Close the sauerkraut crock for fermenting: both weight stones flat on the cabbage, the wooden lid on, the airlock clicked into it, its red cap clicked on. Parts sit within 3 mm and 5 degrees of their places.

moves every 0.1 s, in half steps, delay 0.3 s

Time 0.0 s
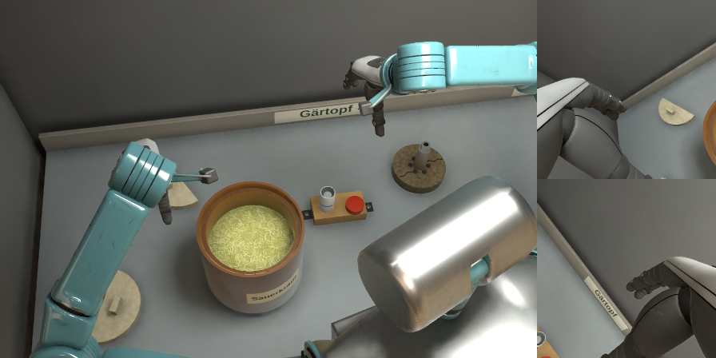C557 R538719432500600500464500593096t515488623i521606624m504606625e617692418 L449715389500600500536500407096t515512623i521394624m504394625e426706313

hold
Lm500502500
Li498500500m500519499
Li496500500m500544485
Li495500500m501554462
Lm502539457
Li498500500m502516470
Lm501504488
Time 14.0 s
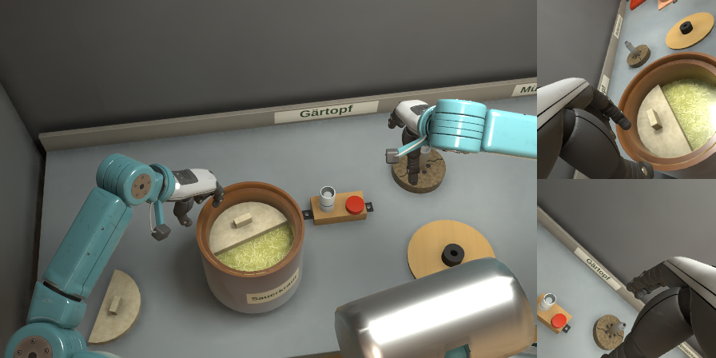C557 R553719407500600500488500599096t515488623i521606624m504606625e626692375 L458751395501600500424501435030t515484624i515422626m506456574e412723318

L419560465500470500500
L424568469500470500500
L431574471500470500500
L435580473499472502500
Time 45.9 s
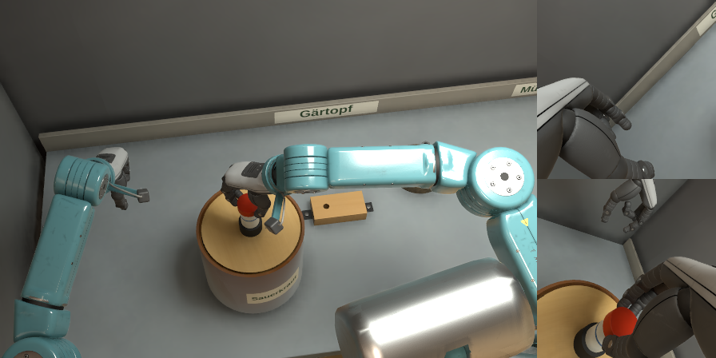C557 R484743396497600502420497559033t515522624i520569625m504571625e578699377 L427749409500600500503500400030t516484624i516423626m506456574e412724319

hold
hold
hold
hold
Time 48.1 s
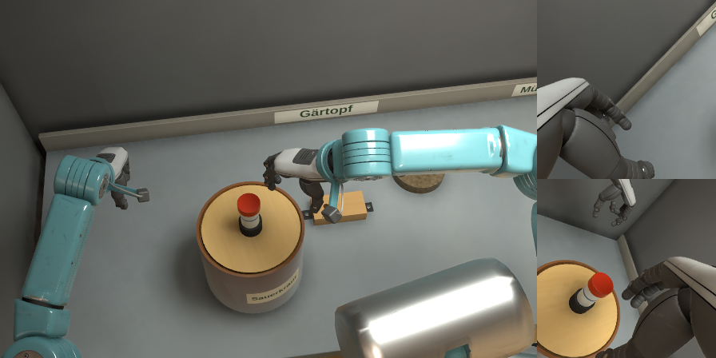C557 R509730392498600502420497559069t515505624i521589625m504589625e604692379 L427749409500600500503500400030t516484624i516423626m506456574e412724319

hold
hold
hold
hold
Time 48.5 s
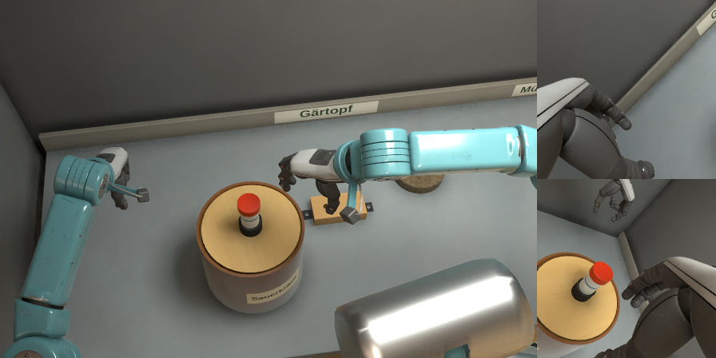C557 R512729392498600502420497559070t515505624i521589625m504589625e605692379 L426749410500600500503500400030t516484624i516423626m506456574e412724319

hold
hold
hold
hold
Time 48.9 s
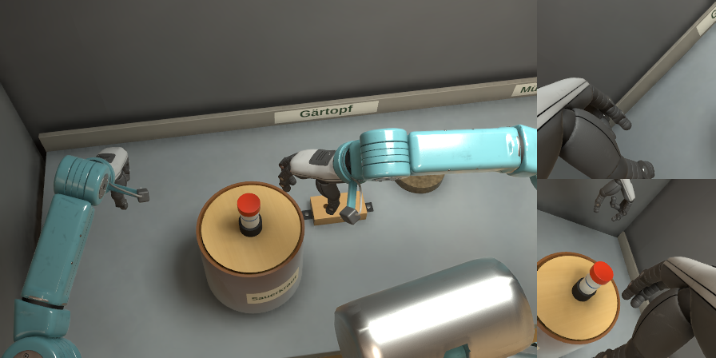C557 R512729392498600502420498559070t515505624i521589625m504589625e605692379 L426749410500600500503500400030t516484624i516423626m506456574e412724319

hold
hold
hold
hold
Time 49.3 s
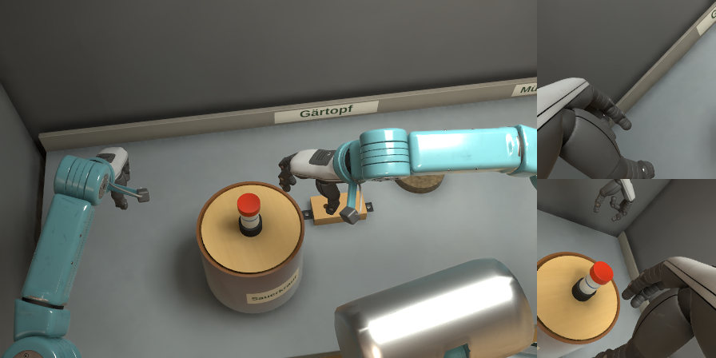C557 R512729392498600502420498559070t515505624i521589625m504589625e605692379 L426749410500600500503500400030t516484624i516423626m506456574e412724319

done
